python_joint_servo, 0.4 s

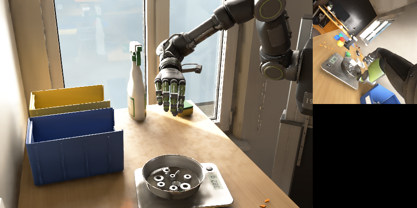R joints 151 3 -56 110 -84 83 51, 465 -338 158, 48 20 -85, 74 42 52, 48, tips 16 17 113, 24 80 114, 6 83 115, -11 83 111, -28 83 97. Torso joints 716. Camera 1200 -2 530, -81 -43 -40, -47 88 0
arm.servo_j([2.641, 0.054, -0.982, 1.913, -1.466, 1.445, 0.890])
arm.gripper.move(0.048)
arm.move_thumb(0.016, 0.017, 0.113)
arm.move_index(0.024, 0.080, 0.114)
arm.move_middle(0.006, 0.083, 0.115)
arm.move_ring(-0.011, 0.083, 0.111)
arm.move_little(-0.028, 0.083, 0.097)
torso.move(0.716)

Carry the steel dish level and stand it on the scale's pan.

finish()
